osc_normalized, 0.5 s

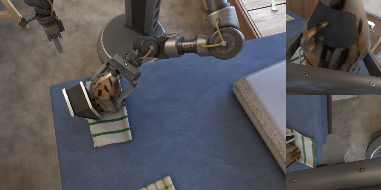R 531 -36 92, 31 28 -91, -47 -79 -41, 0. L 596 246 152, 97 -18 -16, -18 -98 -1, 110. Camera 772 462 803, -32 -14 -94, -49 87 4

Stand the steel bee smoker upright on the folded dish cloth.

[0.000, 0.000, 0.000, 0.000, 0.000, 0.000, 1.00, -0.401, 0.142, 0.033, -0.017, -0.025, -0.074, -1.00]
